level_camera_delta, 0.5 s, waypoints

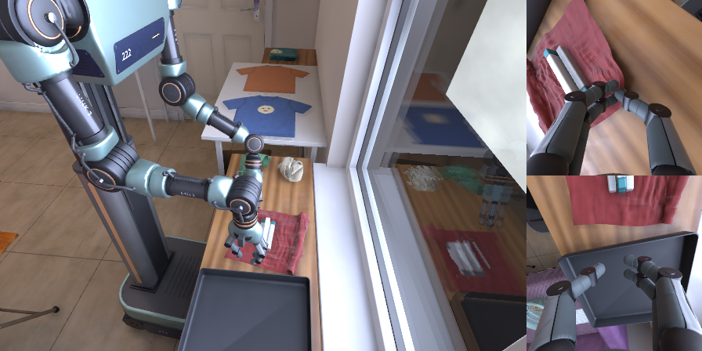R -38 713 476, 0 100 0, 97 0 -23, 26, tips 0 -22 145, 12 21 147, -12 21 147. L -35 814 747, -4 85 -53, -58 41 70, 0, tips 0 9 145, 12 -2 146, -12 -1 147. Base. Camera 846, 1 66 75, 100 -1 0

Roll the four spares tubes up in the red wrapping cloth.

R500500500500500500501t500500500i500500500m500500500 L500500491500501500500t500480489i500515492m500517490 B499504505
